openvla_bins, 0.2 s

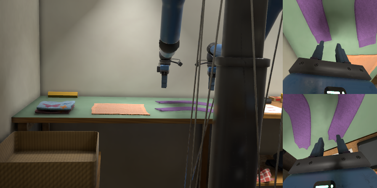R 405 -36 1780, -3 99 16, 14 -16 98, 42. L 135 -51 1815, -3 99 16, -14 16 -98, 40. Base. Camera 1102, 3 -99 -15

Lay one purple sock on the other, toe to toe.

128 137 129 128 128 128 114 128 137 129 128 128 128 108 128 128 128
